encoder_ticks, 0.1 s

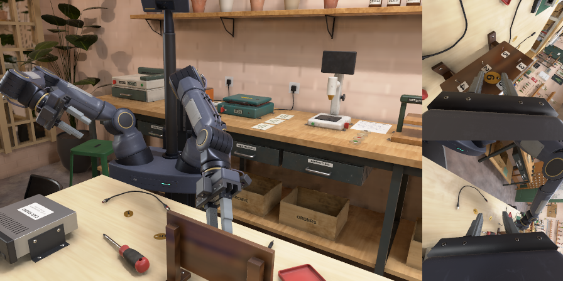R joints 31 44 65 73 -2 83 18, 482 -71 245, -23 79 -57, -6 57 82, 44. L joints -15 53 -59 66 56 21 -96, 737 426 134, 75 27 -60, 33 64 70, 39. Torso joints 483. Camera 1319 574 516, -92 -27 -30, -28 96 1
2400,2543,2785,2883,2021,2989,2254,44,1873,2648,1376,2798,2681,2291,954,39,483

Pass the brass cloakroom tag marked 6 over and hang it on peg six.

2400,2543,2785,2883,2021,2989,2254,44,1874,2658,1372,2785,2679,2296,966,36,483
